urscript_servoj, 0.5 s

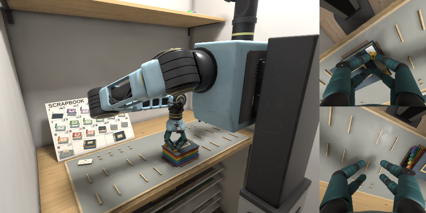R joints 40 63 -55 130 -113 94 126, 357 -224 142, 0 0 -100, -38 92 0, 32, tips 19 -24 131, 19 24 131, -19 24 131, -19 -24 131. L joints 65 32 -97 126 -119 87 154, 288 53 96, 0 0 -100, 53 85 0, 8, tips 19 13 129, 19 -12 129, -19 -10 128, -19 10 129. Torso joints 747. Base. Camera -256 520 501, 78 -55 -29, -58 -81 -1
servoj([0.6927, 1.1021, -0.9641, 2.2602, -1.9808, 1.6372, 2.2053]) # right
rq_move(182) # right
set_thumb([0.019, -0.024, 0.131]) # right
set_index([0.019, 0.024, 0.131]) # right
set_middle([-0.019, 0.024, 0.131]) # right
set_ring([-0.019, -0.024, 0.131]) # right
servoj([1.1390, 0.5550, -1.6909, 2.1963, -2.0734, 1.5168, 2.6913]) # left
rq_move(236) # left
set_thumb([0.019, 0.013, 0.129]) # left
set_index([0.019, -0.012, 0.129]) # left
set_middle([-0.019, -0.010, 0.128]) # left
set_ring([-0.019, 0.010, 0.129]) # left
set_torso([0.747])
set_base([0.000, 0.000, 0.0000])

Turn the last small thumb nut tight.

servoj([0.6941, 1.1001, -0.9639, 2.2576, -1.9798, 1.6387, 2.2041]) # right
servoj([1.2953, 0.4827, -1.8620, 2.2220, -2.0270, 1.4056, 1.6584]) # left
rq_move(255) # left
set_thumb([0.019, 0.008, 0.129]) # left
set_index([0.019, -0.006, 0.128]) # left
set_middle([-0.019, -0.007, 0.128]) # left
set_ring([-0.019, 0.006, 0.128]) # left
set_base([0.000, 0.000, -0.0001])
